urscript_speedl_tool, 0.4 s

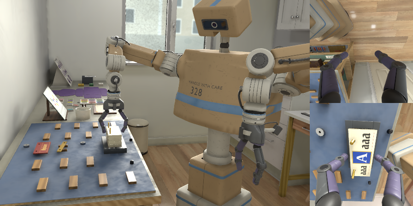R -174 426 1283, 0 100 1, 97 0 24, 68, tips 0 -42 146, 0 42 147. L 274 367 765, 0 100 0, 24 0 -97, 68, tips 0 43 146, 0 -42 147. Base. Camera 518, 1 22 97, 100 -3 0

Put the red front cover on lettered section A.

speedl(in_tool([0.001, 0.001, -0.089, 0.00, 0.00, 0.00]), a=5) # right
rq_move(117) # right
set_thumb([0.000, 0.000, 0.000]) # right
set_index([0.000, 0.000, 0.000]) # right
speedl(in_tool([0.000, 0.000, 0.000, 0.00, 0.00, 0.00]), a=5) # left
rq_move(117) # left
set_thumb([0.000, 0.000, 0.000]) # left
set_index([0.000, 0.000, 0.000]) # left
set_base([0.000, 0.000, 0.000])
